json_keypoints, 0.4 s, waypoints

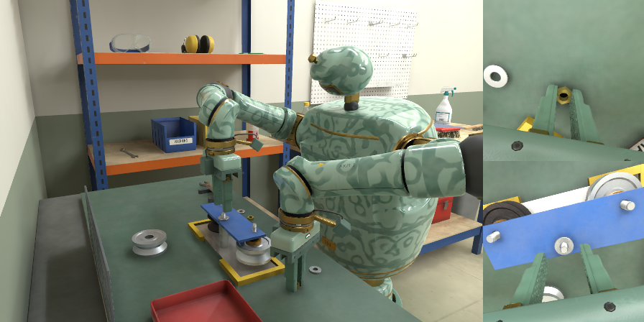R 498 9 137, -2 1 -100, 2 100 1, 40. L 439 215 32, -1 1 -100, 91 41 0, 16. Base. Camera 822 716 446, -45 -85 -26, -88 47 0
{"right": {"points": [499.9, 8.2, 257.2, 497.2, -20.5, 137.0, 498.3, 39.4, 137.6]}, "left": {"points": [439.7, 214.5, 152.3, 455.5, 222.8, 32.3, 422.5, 207.8, 32.4]}, "base": [0.0, 0.0, 0.000]}

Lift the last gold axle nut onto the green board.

{"right": {"points": [500.0, 8.3, 257.3, 497.2, -20.5, 137.0, 498.4, 39.5, 137.6]}, "left": {"points": [440.1, 214.6, 149.8, 461.9, 225.6, 29.7, 417.1, 205.2, 29.8]}}
